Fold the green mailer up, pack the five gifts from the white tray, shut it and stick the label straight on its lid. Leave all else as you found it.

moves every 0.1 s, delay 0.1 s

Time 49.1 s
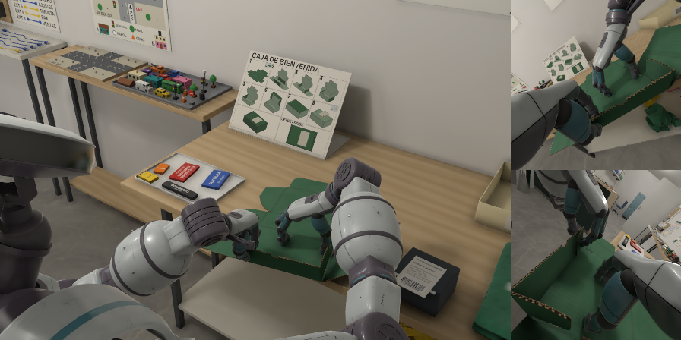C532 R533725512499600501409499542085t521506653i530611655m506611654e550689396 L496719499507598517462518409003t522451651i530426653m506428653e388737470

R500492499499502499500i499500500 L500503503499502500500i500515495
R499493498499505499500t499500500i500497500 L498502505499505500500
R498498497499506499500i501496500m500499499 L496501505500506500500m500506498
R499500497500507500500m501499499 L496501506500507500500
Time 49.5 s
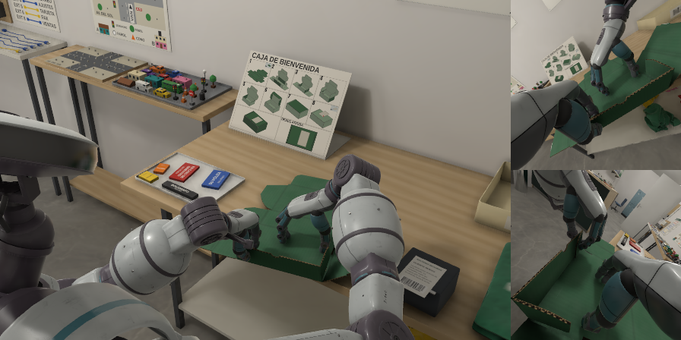C532 R533723511500600500412501547086t522505653i529612655m505611655e552687395 L495719500508598516457518412003t523451651i530426654m506429653e385736471

R500501497500507500500t499500500 L496502506500507500500t501482493i499515495
R499501497500506500500 L496501506500507500500
R498500497500506500500 L496501506500506500500
R499501497500507500500 L496501507500506500500
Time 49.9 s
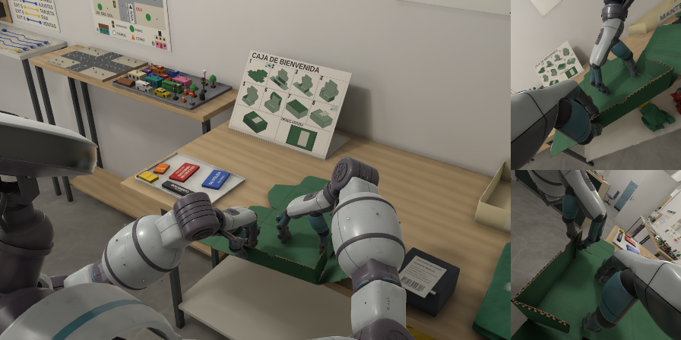C532 R533723510501600500416501554085t522505653i530610655m506611654e553689391 L494719503509598515449518416003t523451651i530427654m506429653e380735474

R499500497501507500500 L496502506499506500500
R499501497501506500500 L497502506499507500500
R499505498500504500500 L497501504500505500500
R500511500 L499501502
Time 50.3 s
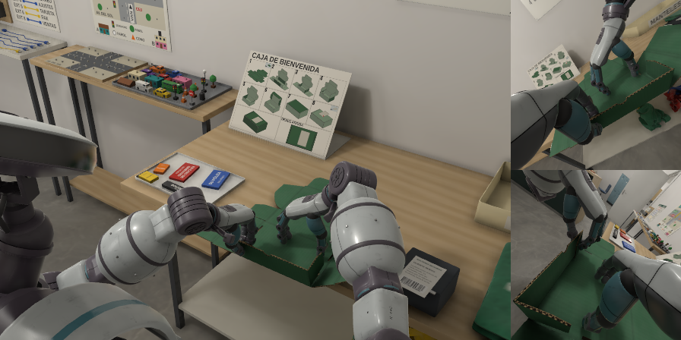C532 R532723509501600500422501562085t522505653i530610655m506611654e554691387 L493719505510598514442518421002t522451651i529427654m506430653e376734475

R500514500
R500515500
R501515500
R501515500
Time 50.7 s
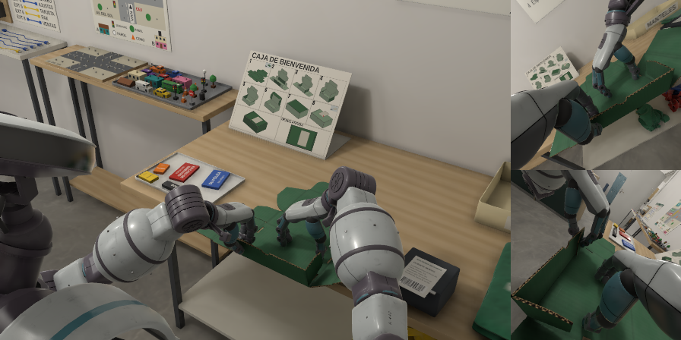C532 R532725509500600501422499562085t521505653i530610654m506610654e553692387 L493719505511598515441518421003t522451651i529427654m506430653e375734475

hold
R501515500499500499500t500501500
Rm499501501
Lt502484494i500514495
L500503503498500501500t501493498i500506498m500502499
